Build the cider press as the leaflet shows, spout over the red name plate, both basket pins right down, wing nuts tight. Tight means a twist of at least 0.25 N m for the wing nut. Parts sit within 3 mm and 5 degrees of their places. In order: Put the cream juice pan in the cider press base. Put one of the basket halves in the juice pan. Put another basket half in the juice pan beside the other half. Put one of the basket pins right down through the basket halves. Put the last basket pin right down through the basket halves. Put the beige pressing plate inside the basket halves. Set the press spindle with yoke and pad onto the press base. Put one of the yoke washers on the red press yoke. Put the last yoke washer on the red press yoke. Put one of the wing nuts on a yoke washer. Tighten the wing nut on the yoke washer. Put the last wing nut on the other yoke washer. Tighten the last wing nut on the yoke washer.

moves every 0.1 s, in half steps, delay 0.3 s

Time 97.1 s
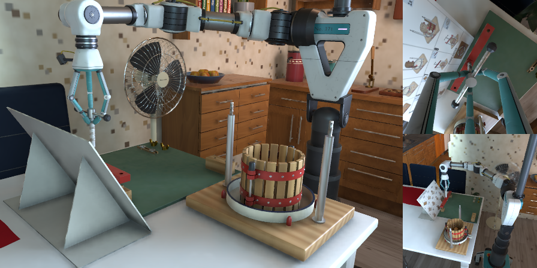C515 R422561503500600500568500573008t500492698i510506699m491506699e477484575

R513470501
R522450498
R536420497
R550400494500500500500t500537481i450474466
R570380487
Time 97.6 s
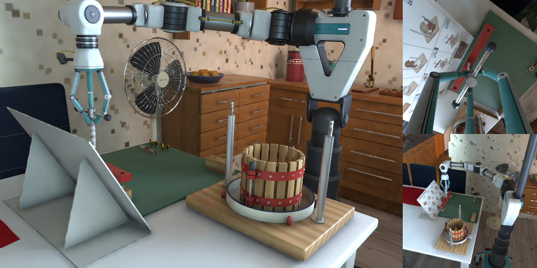C515 R423560503500600500568500573008t500492698i510506699m491506699e477484576

R589370477501500498500
R609370465
R624380455
R637396444m552472464e516452472
R643408438501500498500e518456460
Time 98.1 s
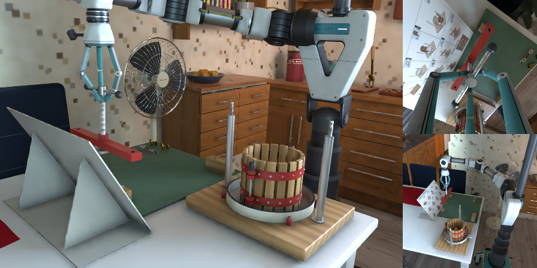C515 R433541500500600500568500573008t500492698i510506699m491506699e478475579

R646420433e520462452
R647424431501500498500e524464442
R650428431e527464435
R650428433501500498500e532462431
R656432439e534464432
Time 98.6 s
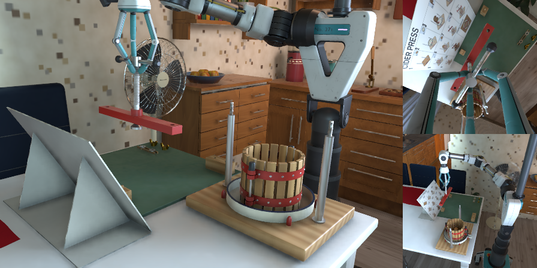C515 R461521488500600500568500573008t500492698i510506699m491506699e481465573

R659438447501500498500e536464436
R663446459e537468443
R668454471501500498500e537470447
R671466486e535474455
R673476499501500498500t500537482i449475466m553473464e532476460
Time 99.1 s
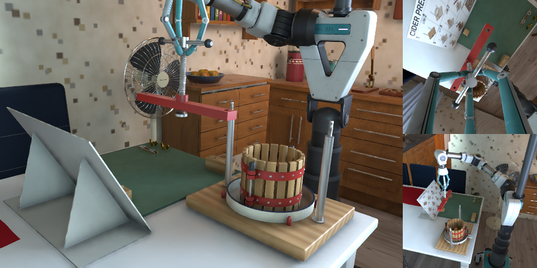C515 R493508474501600501568499573008t500492698i510506699m491506699e488457559

R664486510e528480467
R648490515e527482469
R622494516501500498500e524486474
R598498514e519492479
R564508509e509502484
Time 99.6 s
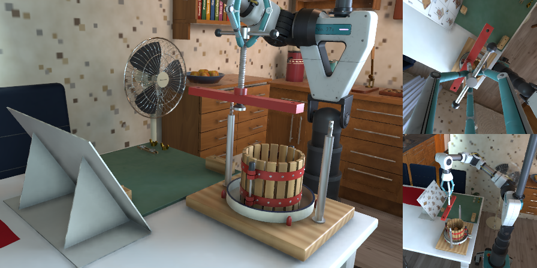C515 R529503470501600502568498573008t500492698i510506699m491507699e496450549

R538516506e500508491
R517514503e497508498
Re497504501
hold
hold
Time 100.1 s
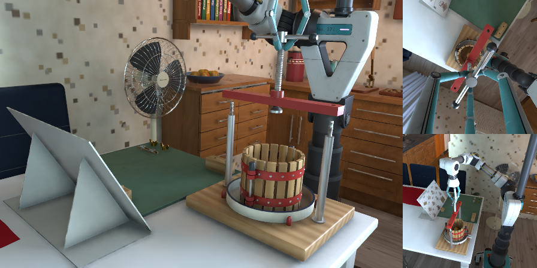C515 R549505472502600502568497573008t500492698i510507699m491507699e500449544

hold
hold
Rt500535483i449475466m553474464
R503492502
hold
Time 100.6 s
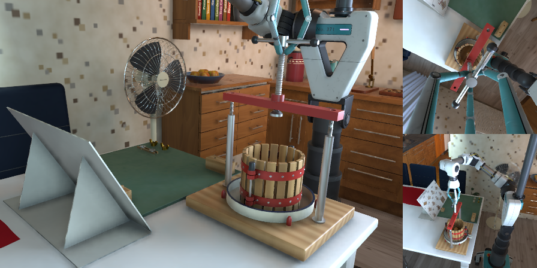C515 R549507472502600502568497573008t500492698i510507699m491507699e500449544

R503492502m553473463
hold
hold
R503494502
R505498503500502500500
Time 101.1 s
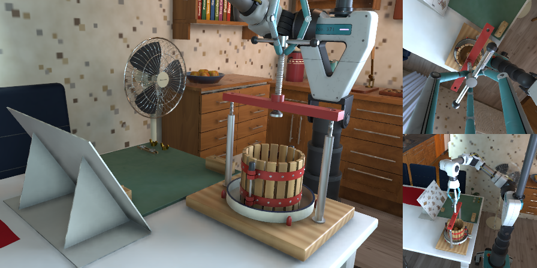C515 R549507472502600502568497573008t500492698i510507699m491507699e499449544

R507502504
R505504503
R505504503
R503504502
R503504502
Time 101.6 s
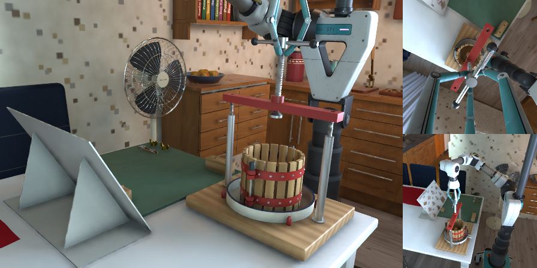C515 R549508473502600502569497573008t500492698i510507699m491507699e499450544

R503504502
R503504502
R504504500
R504504500
R504504500t500534484i448476466
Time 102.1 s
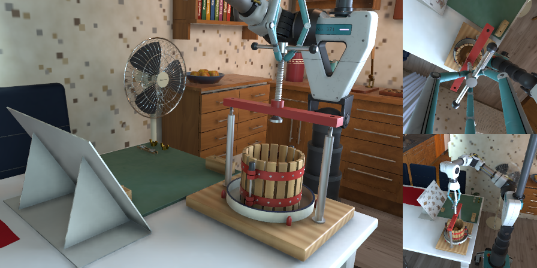C515 R549511473502600502569497573008t500492698i510507699m491507699e499451544

R503504502
R503504502
R503504502
R504506500
R504506500
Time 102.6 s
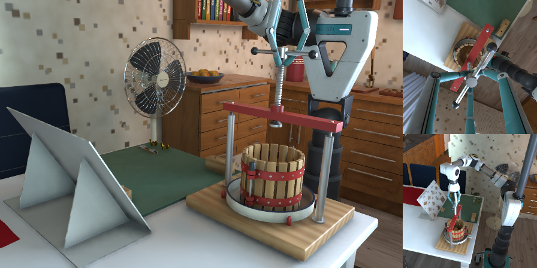C515 R549514473502600502569497573008t500492698i509507699m491507699e498452544

R503506502
R503502502
Rm554474462
hold
hold
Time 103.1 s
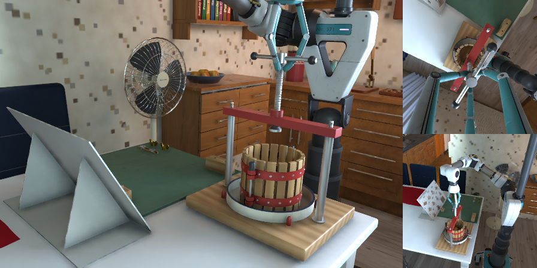C515 R549517473502600502569497573008t500492698i509507699m491507699e497454543

R503492502
hold
Rt501533485i449477466
hold
R503498502t500520492i467485483m535483481
Rt500504499i494497498m507497498
Rt500499500i501500500m499500500
Rt500499500i501501500m499501500
Rt500499500i501501500m499501500
Rt500498500i501501500m499501500
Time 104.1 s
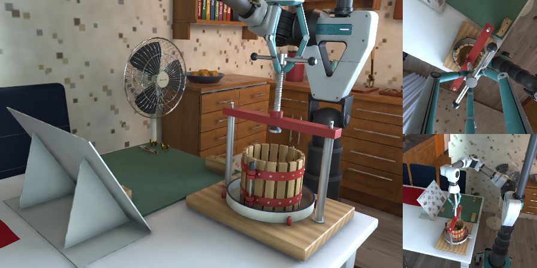C515 R549517473502600502569497573009t500491698i510507699m490507699e497454544

Rt500495500i504502500m497502500
Rt500493500m496502500
Rt500494501i503501500m497501500
R503498499t500497501
hold
hold
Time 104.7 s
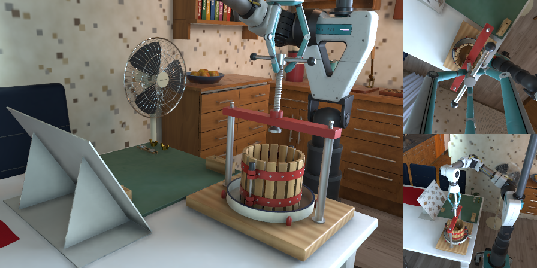C515 R549517473502600502569497573021t500484699i515509700m486510700e497454544

hold
Rt500498501i502501501m498501501
Rt500483504i515508504m484508504
Rt500456506i539522506m461522506
Rt500441502i556532501m444532501
Rt500444495i552530495m449530495
Rt500465494
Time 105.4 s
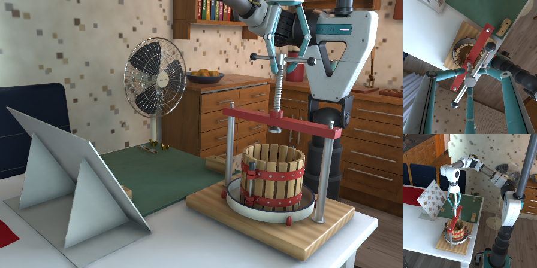C515 R549517473502600502569497573033t500477701i519512701m481512701e497454543

hold
hold
hold
R504478500t500504500i496498500m504497500
R503456502t500508500i493496500m507496500
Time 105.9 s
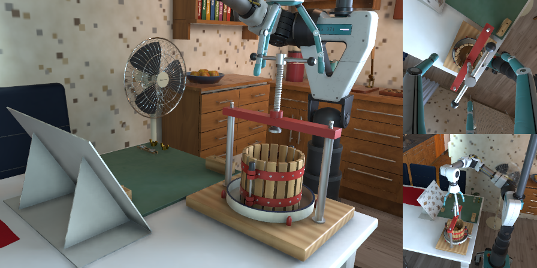C515 R549517473502600502569497573175t500404700i583548700m418548700e497454543

R503432506t500511500i490494500m510494500
R498426515500496500500t500511500i490494500m510494500
R480440539500486500500i496497500m500499500
R461462570500476500500t500509501i488493502m513493502
R439482603500464500500t500500499i499499500m502499500
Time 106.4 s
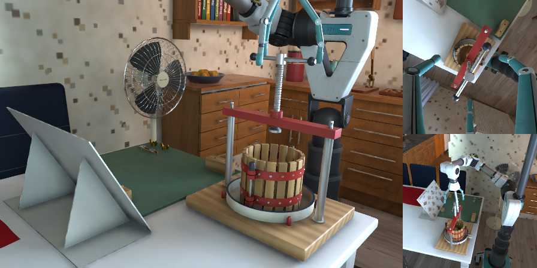C515 R549510473502600502569497573158t500414700i574543700m426543700e498452544

R424498627498454499500t500504499i495497499m507496499
R414520635498448499500t500508499i495497499m505497499e430548640
R412542632500446500500t500508501i492496501m508495501
R411566622499446502500t500524502i472484501m528484501
R412584611502446501500t500503500i498499500m502499500
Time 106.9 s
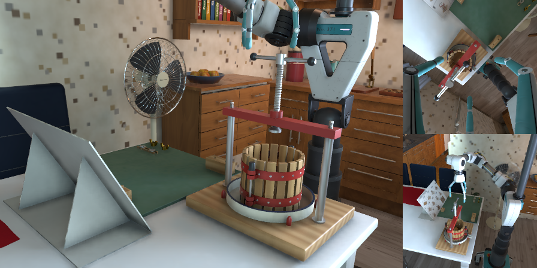C515 R538504492502600501550498587140t500422699i566538700m435538700e490452559

R415598601500446500500t500504499i499500499m500500499
R416606595502448501500t500499499i504502499m496503499e481582639
R416608592499448502500t500509500i497498499m502499499
R416608592499448502500t500511500i492495500m508496500
R415610594499448502500t500503500i496498500m504498500
